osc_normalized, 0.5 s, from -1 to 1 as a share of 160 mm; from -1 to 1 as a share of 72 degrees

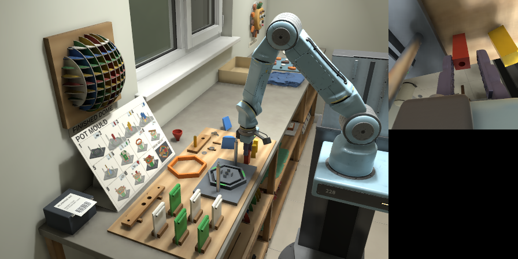R 67 -386 69, 0 0 -100, -99 11 0, 30. Base. Camera 1232 -65 784, -80 -38 -45, -42 91 -2

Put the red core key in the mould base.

[0.003, 0.001, -0.001, 0.000, 0.000, 0.000, 0.96, 0.000, 0.000, 0.000]
